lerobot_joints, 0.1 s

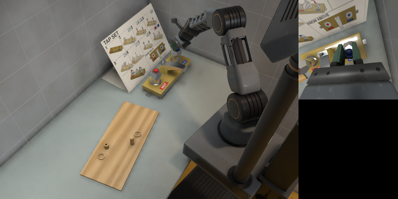R joints 28 42 92 37 23 121, 598 -239 977, 50 -1 -86, -1 -100 0, 22. Torso joints 573. Base. Camera -149 724 1938, 46 -47 -76, -71 -70 0
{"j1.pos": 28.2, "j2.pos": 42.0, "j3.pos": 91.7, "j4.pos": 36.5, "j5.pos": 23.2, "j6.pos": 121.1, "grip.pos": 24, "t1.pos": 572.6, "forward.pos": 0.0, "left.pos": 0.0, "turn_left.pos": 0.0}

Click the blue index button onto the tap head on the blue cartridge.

{"j1.pos": 28.3, "j2.pos": 42.1, "j3.pos": 91.5, "j4.pos": 36.1, "j5.pos": 23.6, "j6.pos": 121.6, "grip.pos": 0, "t1.pos": 572.5, "forward.pos": 0.0, "left.pos": 0.0, "turn_left.pos": 0.0}
